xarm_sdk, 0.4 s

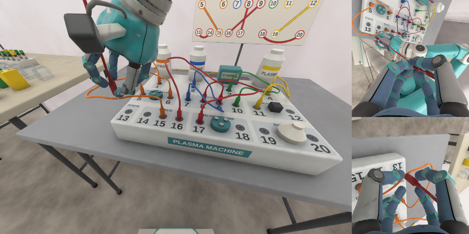R 374 116 948, 12 56 -82, 81 43 41, 28, tips 0 -21 122, 19 0 122, 0 20 122, -20 0 121. L 414 178 1276, 10 -60 -79, 80 -43 43, 6, tips 0 13 121, 3 0 123, 0 -7 123, -15 0 121. Base. Head 0 41. Camera 161 1 1048, 75 0 -66, 0 -100 0
right.set_servo_cartesian([373.9, 115.9, 948.2, 153.7, -23.9, 129.1])
right.set_gripper_position(186)
right.move_thumb(0.0, -21.3, 121.8)
right.move_index(19.1, 0.0, 121.7)
right.move_middle(0.0, 19.8, 121.6)
right.move_ring(-19.9, 0.0, 121.5)
left.set_servo_cartesian([414.0, 178.1, 1276.4, 151.7, 25.9, 48.8])
left.set_gripper_position(42)
left.move_thumb(0.0, 12.8, 121.0)
left.move_index(2.6, 0.0, 122.7)
left.move_middle(0.0, -6.9, 122.7)
left.move_ring(-15.4, 0.0, 121.4)
base.move(0.0, 0.0, 0.0)
head.move(0.1, 41.1)

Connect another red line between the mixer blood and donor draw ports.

right.set_servo_cartesian([375.8, 123.8, 943.7, 153.5, -23.9, 129.1])
right.set_gripper_position(233)
right.move_thumb(0.0, -23.3, 122.8)
right.move_index(25.8, 0.0, 123.3)
right.move_middle(0.0, 25.7, 123.9)
right.move_ring(-25.6, 0.0, 123.7)
left.set_servo_cartesian([413.6, 177.6, 1276.8, 151.7, 25.9, 48.7])
left.set_gripper_position(0)
left.move_thumb(0.0, 4.2, 116.5)
left.move_index(-17.2, 0.0, 108.8)
left.move_middle(0.0, 12.8, 109.4)
left.move_ring(0.9, 0.0, 113.0)
base.move(-0.2, 0.0, 0.0)
